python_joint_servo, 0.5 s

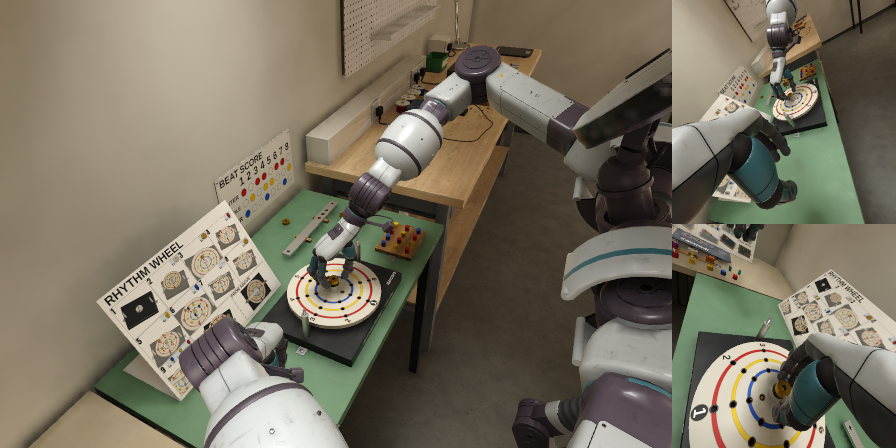R joints 131 36 -124 112 66 -31 39, 677 -11 100, 0 -2 -100, 63 78 -1, 36, tips 21 30 153, 34 87 154, 9 86 154. L joints 96 83 -69 112 112 -62 -43, 598 387 215, 1 0 -100, -42 91 0, 42, tips 22 -27 153, 34 -89 154, 9 -89 154. Torso joints 444. Base. Camera 246 748 923, 39 -70 -60, -89 -46 -4
right.servo_j([2.290, 0.634, -2.164, 1.962, 1.150, -0.539, 0.685])
right.gripper.move(0.036)
right.move_thumb(0.021, 0.030, 0.153)
right.move_index(0.034, 0.087, 0.154)
right.move_middle(0.009, 0.086, 0.154)
left.servo_j([1.679, 1.446, -1.205, 1.957, 1.947, -1.083, -0.744])
left.gripper.move(0.042)
left.move_thumb(0.022, -0.027, 0.153)
left.move_index(0.034, -0.089, 0.154)
left.move_middle(0.009, -0.089, 0.154)
torso.move(0.444)
base.move(0.000, 0.000, 0.000)

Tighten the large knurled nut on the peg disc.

right.servo_j([2.226, 0.647, -2.093, 1.838, 1.792, -0.518, -0.265])
right.move_thumb(0.021, 0.029, 0.153)
left.servo_j([1.670, 1.444, -1.199, 1.956, 1.944, -1.082, -0.743])
left.move_thumb(0.022, -0.026, 0.153)
left.move_middle(0.009, -0.090, 0.154)
torso.move(0.446)
